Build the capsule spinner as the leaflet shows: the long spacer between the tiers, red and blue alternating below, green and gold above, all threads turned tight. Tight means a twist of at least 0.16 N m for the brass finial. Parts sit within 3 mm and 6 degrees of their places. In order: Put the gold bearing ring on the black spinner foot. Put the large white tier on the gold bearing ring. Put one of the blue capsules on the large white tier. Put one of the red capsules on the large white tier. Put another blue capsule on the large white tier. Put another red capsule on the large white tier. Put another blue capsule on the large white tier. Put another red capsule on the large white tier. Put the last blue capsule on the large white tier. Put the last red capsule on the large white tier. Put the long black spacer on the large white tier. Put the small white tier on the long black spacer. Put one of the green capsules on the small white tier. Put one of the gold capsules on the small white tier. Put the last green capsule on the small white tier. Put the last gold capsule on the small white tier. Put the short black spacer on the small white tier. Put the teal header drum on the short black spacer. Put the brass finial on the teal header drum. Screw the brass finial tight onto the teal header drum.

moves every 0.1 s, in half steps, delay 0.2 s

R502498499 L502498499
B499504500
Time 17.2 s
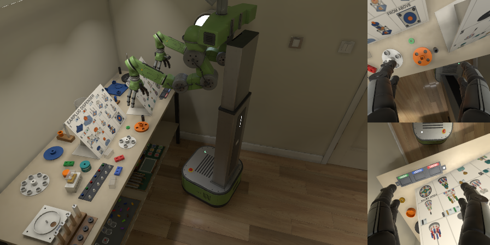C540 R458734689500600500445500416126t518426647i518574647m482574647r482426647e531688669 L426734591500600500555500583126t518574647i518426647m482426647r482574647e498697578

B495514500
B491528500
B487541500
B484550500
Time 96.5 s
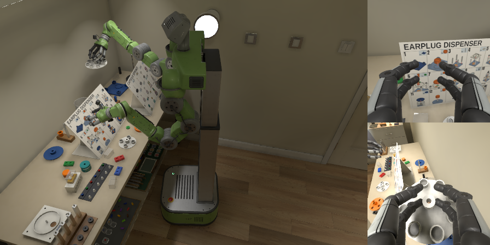C540 R353692668456561434417500556020t518482647i518518646m482519647r482481647e437679662 L371721542419545537541500591039t518528647i518472647m482472647r482528647e479744515

Rm500487495 B495448443
Rr500514495 B496454449
B496462458
B498473470
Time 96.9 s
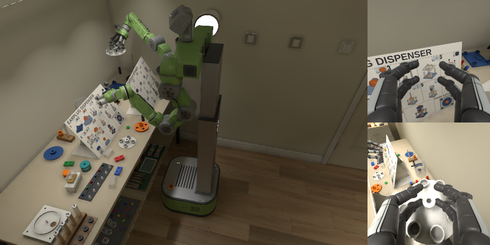C540 R377692713446561442427500569020t518482647i518518646m482519647r482481647e459679694 L374721587426545549555500583039t518528647i518472647m482472647r482528647e477744542

Rm500486495 B499485483
hold
hold
Rr500514494
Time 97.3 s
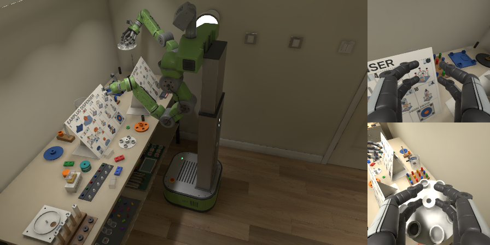C540 R388692729442561446432500573020t518482647i518518646m482519647r482481647e468679704 L377721603429545554560500580039t518528647i518472647m482472647r482528647e477744552

hold
hold
hold
hold
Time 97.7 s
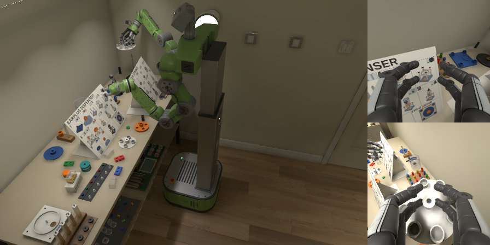C540 R387692727442561446432500573020t518482647i518518646m482519647r482481647e468679704 L377721601429545554560500580039t518528647i518472647m482472647r482528647e477744552

hold
Rm500485495r500515495
hold
hold
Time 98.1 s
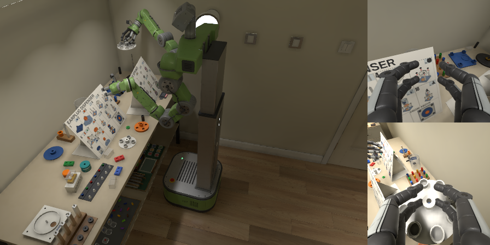C540 R387692728442561446432500573020t518482647i518518646m482519647r482481647e468679704 L377721602429545554560500580039t518528647i518472647m482472647r482528647e477744552

hold
hold
Rr500515494
hold
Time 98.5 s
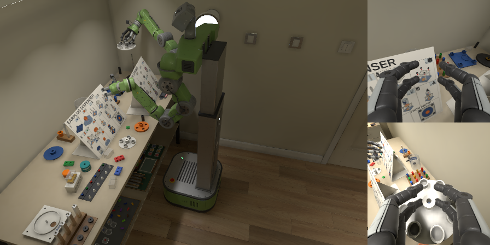C540 R387692728442561446432500573020t518482647i518518646m482519647r482481647e468679704 L377721602429545554560500580039t518528647i518472647m482472647r482528647e477744552

R504498496
R510502502500506500500
R518508507500514500500
R531518515500522500500m500484494
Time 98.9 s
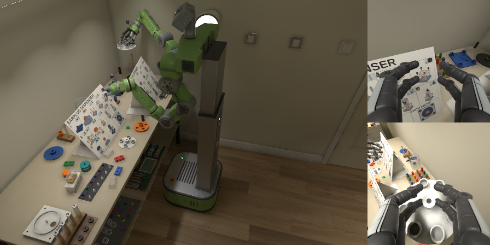C540 R388692728442561447433500574020t518482647i518518646m482519647r482481646e468680704 L377721602429545554560500580039t518528647i518472647m482472647r482528647e477744552

R541524520500530500500r500515494
R547528524500534500500
R549528524500536500500
R547530526500536500500r500516494
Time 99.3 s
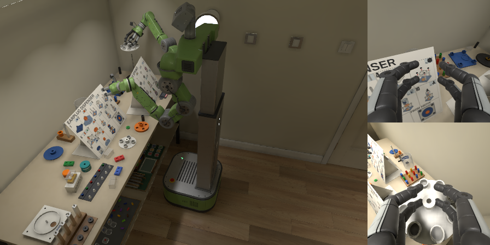C540 R395697733432561460449500586020t518482647i518518646m482519647r482481646e476692701 L377721602429545554560500580039t518528647i518472647m482472647r482528647e477744552

R547530526500536500500
R547530524500536500500
R549532524500536500500
R549534520500536500500m500483494
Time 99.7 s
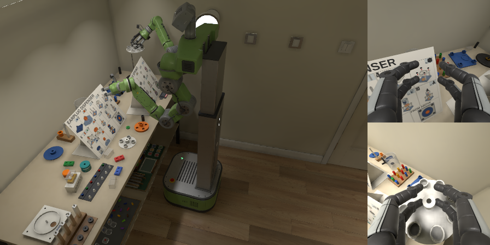C540 R404704740424561479474500596020t518482647i518518646m482519647r482481646e485705695 L377721602429545554560500580039t518528647i518472647m482472647r482528647e477744552

R549534518500534498500
R538526510500526498500
R528518507500518500500r500516495
R516508503
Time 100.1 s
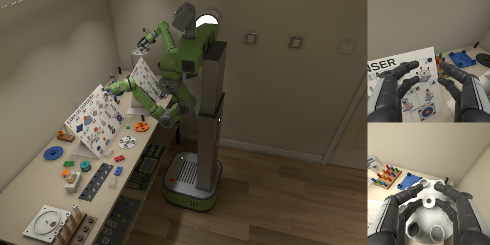C540 R413711745421562497497500600020t518482647i518518646m482519647r482481646e492715689 L377721602429545554560500580039t518528647i518472647m482472647r482528647e477744552

R508504500
Rr500517494
R502498498
hold
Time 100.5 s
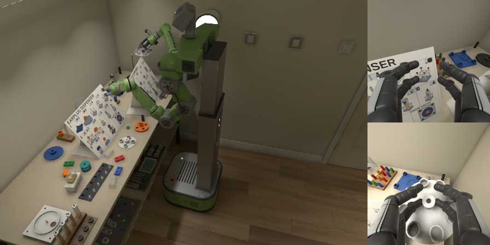C540 R415712745421561500500500600020t518482647i518518646m482518647r482481647e493717687 L377721602429545554560500580039t518528647i518472647m482472647r482528647e477744552

hold
hold
hold
Rm500483494
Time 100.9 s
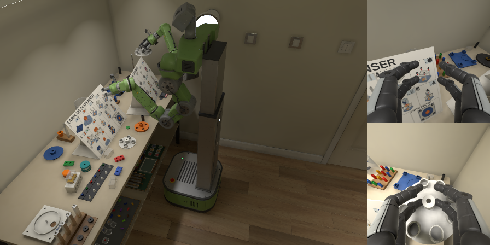C540 R415712745421561500500500600020t518482647i518518646m482518647r482481647e493717688 L377721602429545554560500580039t518528647i518472647m482472647r482528647e477744552

R502496496r500518493
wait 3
R488498499e490504506
R472498499
R450500498
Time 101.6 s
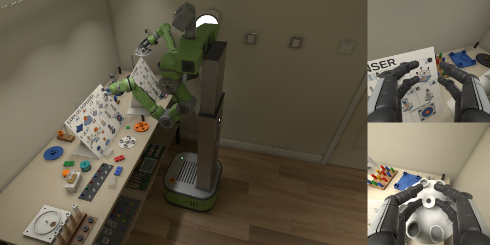C540 R414712745421561500500500600020t518482647i518518646m482518647r482481647e492717688 L377721602429545554560500580039t518528647i518472647m482472647r482528647e476744552

R432500499
R424504499r500518492
R424504499500502500500
R436504499
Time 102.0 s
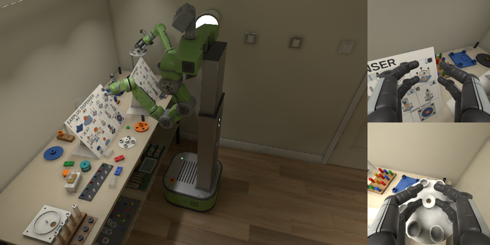C540 R401713746421562500500501600020t518482647i518518646m482519647r482481647e486715690 L377721602429545554560500580039t518528647i518472647m482472647r482528647e476745552

R452502498500502502500r500518493
R472504497
R488510497
R498514498
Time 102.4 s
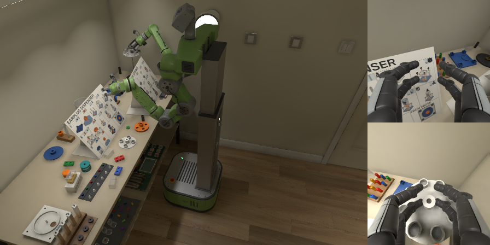C540 R390715746421561500501501600020t518482647i518518646m482519647r482482646e480713691 L377721602429545554560500580039t518528647i518472647m482472647r482528647e476745552

R502524498
R502540498m500482493
R502556498
R502574498
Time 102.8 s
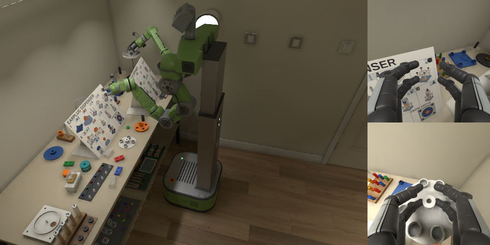C540 R390720746421561500501501600020t518482647i518518646m482519647r482482646e480716690 L377721602429545554560500580039t518528647i518472647m482472647r482528647e476745552

R502586498
R502592498
R504592498
R504592498m500482493r500519493
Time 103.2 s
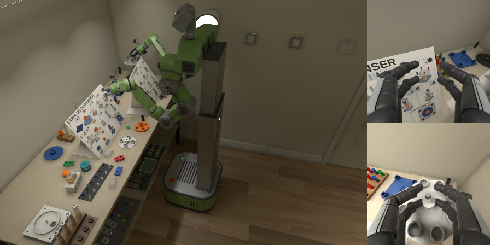C540 R390737746421561500501501600020t518482647i518518646m482519647r482481646e483724687 L377721602429545554560500580039t518528647i518472647m482472647r482528647e476745552

R502592498500500500500
R502592498
R502588498
R502574498
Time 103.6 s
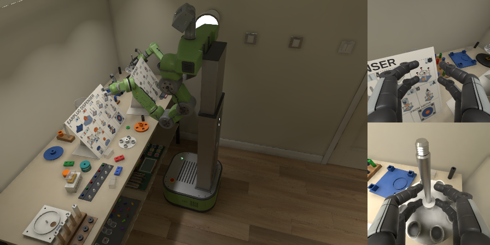C540 R390757746421561500500501600020t518482647i518518646m482519647r482481646e484731685 L377721602429545554560500580039t518528647i518472647m482472647r482528647e476745552

R502556498
R502532498
R502514498t500497500i500503500m500485494r500516494
R502504498t500491500i500508500m500491495r500510495
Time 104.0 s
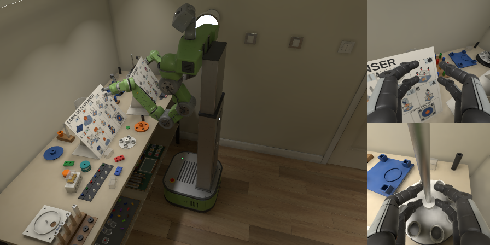C540 R390770746421561500501501600020t518482647i518518646m482518647r482481647e485735684 L377721602429545554560500580039t518528647i518472647m482472647r482528647e476745552

Rt500489500i500510500m500495495r500506495
Rt500492500m500497496r500504496
Ri500505500m500499497r500503497
Rm500500499r500501498
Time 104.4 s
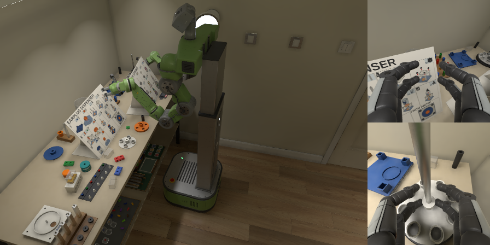C540 R390771746421561500501501600039t518472647i518527647m482519644r482480645e485735684 L377721602429545554560500580039t518528647i518472647m482472647r482528647e476745552

Rm500502500r500500499
Rm500503501r500498500
Rm500504501r500497501
Rm500506502r500496501
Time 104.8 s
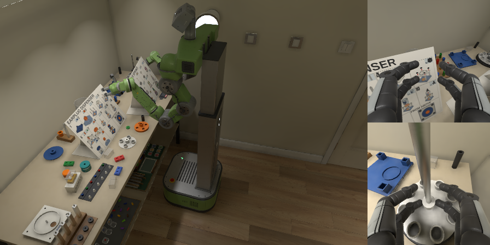C540 R390771746421561500501501600042t518471647i518529647m482521644r482479644e485735684 L377721602429545554560500580039t518528647i518472647m482472647r482528647e476745552

Rm500506502r500494502
Rr500494502
Rm500503501
R504494498
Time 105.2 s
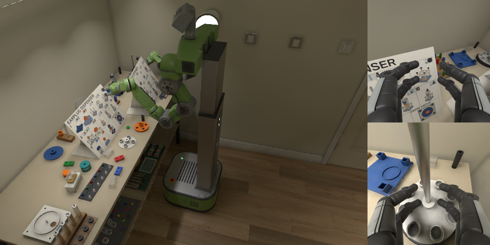C540 R390771746421561500501501600042t518471647i518529647m482528646r482474646e485735684 L377721602429545554560500580039t518528647i518472647m482472647r482528647e476745552

R508488498
R520478497
R538468498
R548454498 Lt500495500i500505500m500505500r500495500
